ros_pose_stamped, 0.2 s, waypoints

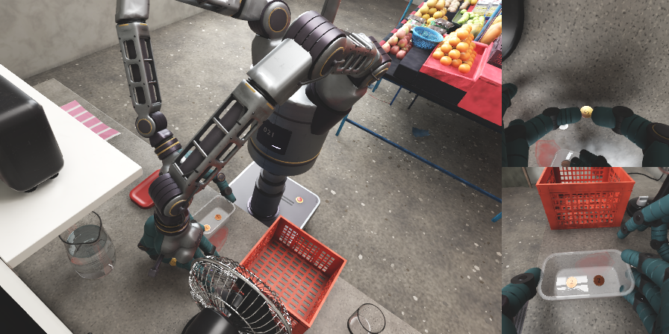R 610 37 58, 7 81 -58, 100 -8 0, 153, tips 0 -94 231, 37 77 235, 0 88 234, -37 81 234. L 806 62 32, 0 0 -100, 34 -94 0, 15, tips 0 25 208, 37 -132 228, 0 -19 211, -37 -132 229. Camera 1099 378 969, -61 -29 -74, -57 81 15
right_pose: {position: {x: 0.6096, y: 0.0369, z: 0.0575}, orientation: {x: -0.653, y: -0.602, z: -0.339, w: 0.310}}
right_gripper: {position: 0.1533}
right_thumb: {thumb_x: 0.0000, thumb_y: -0.0938, thumb_z: 0.2315}
right_index: {index_x: 0.0368, index_y: 0.0765, index_z: 0.2346}
right_middle: {middle_x: 0.0000, middle_y: 0.0879, middle_z: 0.2343}
right_ring: {ring_x: -0.0368, ring_y: 0.0807, ring_z: 0.2344}
left_pose: {position: {x: 0.8056, y: 0.0616, z: 0.0319}, orientation: {x: 0.985, y: 0.174, z: 0.001, w: 0.000}}
left_gripper: {position: 0.0152}
left_thumb: {thumb_x: 0.0000, thumb_y: 0.0249, thumb_z: 0.2077}
left_index: {index_x: 0.0368, index_y: -0.1319, index_z: 0.2281}
left_middle: {middle_x: 0.0000, middle_y: -0.0187, middle_z: 0.2107}
left_ring: {ring_x: -0.0368, ring_y: -0.1317, ring_z: 0.2291}

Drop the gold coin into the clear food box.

right_pose: {position: {x: 0.6096, y: 0.0369, z: 0.0575}, orientation: {x: -0.653, y: -0.603, z: -0.339, w: 0.309}}
right_gripper: {position: 0.1382}
right_thumb: {thumb_x: 0.0000, thumb_y: -0.0874, thumb_z: 0.2324}
right_index: {index_x: 0.0369, index_y: 0.0771, index_z: 0.2347}
right_middle: {middle_x: 0.0000, middle_y: 0.0810, middle_z: 0.2347}
right_ring: {ring_x: -0.0369, ring_y: 0.0787, ring_z: 0.2351}
left_pose: {position: {x: 0.8031, y: 0.0622, z: 0.0365}, orientation: {x: 0.988, y: 0.155, z: 0.003, w: 0.005}}
left_gripper: {position: 0.0004}
left_thumb: {thumb_x: 0.0000, thumb_y: 0.0221, thumb_z: 0.2065}
left_index: {index_x: 0.0369, index_y: -0.1314, index_z: 0.2283}
left_middle: {middle_x: 0.0000, middle_y: -0.0151, middle_z: 0.2085}
left_ring: {ring_x: -0.0369, ring_y: -0.1316, ring_z: 0.2291}
